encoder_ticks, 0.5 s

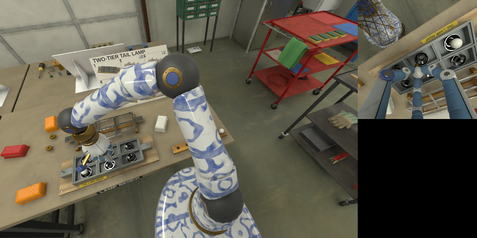R joints -8 38 59 104 -37 60 46, 338 350 954, 0 -1 -100, 81 59 -1, 17, tips 0 -15 146, 15 9 146, -15 8 146. Torso joints 530. Base. Camera 12 132 1547, 59 -16 -79, -26 -97 0
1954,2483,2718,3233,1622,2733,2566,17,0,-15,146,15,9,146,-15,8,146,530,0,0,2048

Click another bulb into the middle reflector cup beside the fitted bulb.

1909,2516,2684,3222,1593,2706,2593,2,0,1,138,-5,-2,134,6,-2,133,530,0,0,2048
